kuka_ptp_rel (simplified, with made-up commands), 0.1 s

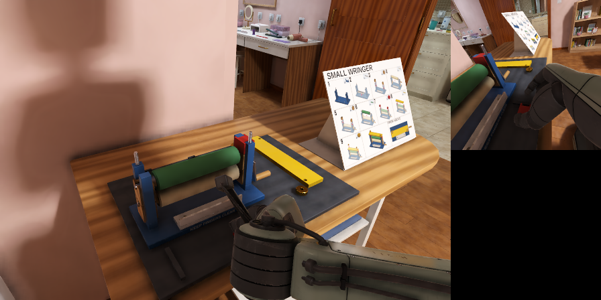R joints -41 -3 89 -56 -88 154, 534 106 65, 71 -3 -70, -4 -100 -1, 34, tips 20 19 149, 20 92 150, 8 52 89, -13 48 80. Torso joints 768. Base. Camera 219 388 474, 71 -48 -51, -55 -84 2

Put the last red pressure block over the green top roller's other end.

PTP_REL {A1 1.38, A2 0.19, A3 1.83, A4 2.64, A5 -0.80, A6 -5.20}
GRIP(34.5)
